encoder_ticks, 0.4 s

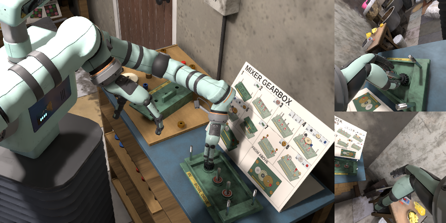R joints 126 70 -77 110 -118 107 -145, 432 -136 1312, 0 0 -100, 100 0 0, 81, tips 13 -10 103, 18 89 104, 3 90 105. L joints 46 43 -32 82 111 -90 -25, 519 185 924, 0 0 -100, -17 99 0, 35, tips 13 -16 104, 20 -63 106, 5 -63 105. Torso joints 296. Base. Camera 711 -659 1848, -28 70 -65, 93 37 0
3482,2841,1176,3301,705,3266,397,81,13,-10,103,18,89,104,3,90,105,2571,2541,1687,2983,3316,1027,1763,35,13,-16,104,20,-63,106,5,-63,105,296,0,0,2048

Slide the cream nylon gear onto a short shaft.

3483,2841,1177,3302,705,3267,398,81,13,-10,103,18,89,104,3,90,105,2575,2654,1710,3122,3398,999,1885,36,13,-15,104,20,-64,106,6,-63,106,296,0,0,2048
